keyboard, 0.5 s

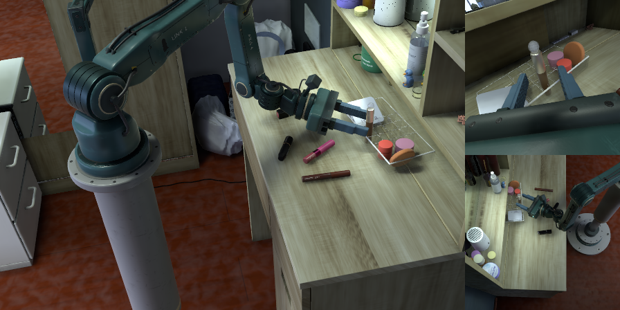R 229 769 1019, 93 21 -30, -31 0 -95, 51. Camera 825, -5 63 77, 100 9 0

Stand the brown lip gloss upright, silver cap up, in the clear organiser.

> a63 r57 w21 z49
